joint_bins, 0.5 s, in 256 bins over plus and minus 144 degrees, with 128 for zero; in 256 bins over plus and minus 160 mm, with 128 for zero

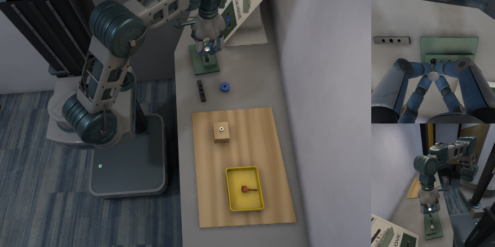R joints -50 -79 34 70 1 76 -13, -123 488 109, 0 0 -100, -78 62 0, 16, tips 0 -17 158, 18 0 157, 0 18 158, -17 0 157. Torso joints 557. Base. Camera 484 413 810, -41 -3 -91, 6 100 -6

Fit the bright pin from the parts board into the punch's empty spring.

128 128 129 129 128 126 128 1 128 128 128 128 128 128 128 128 129 128 128 128 128 128 128 128
